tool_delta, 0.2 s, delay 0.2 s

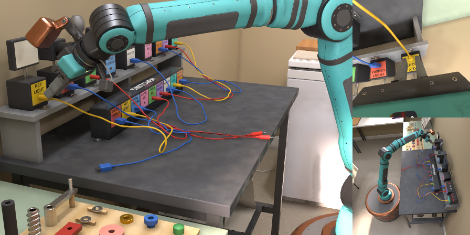R -287 291 1048, -68 69 26, -35 0 -94, 21. Camera 463, 0 32 95, 100 -1 0

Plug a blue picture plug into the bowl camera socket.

R555510441474495477516
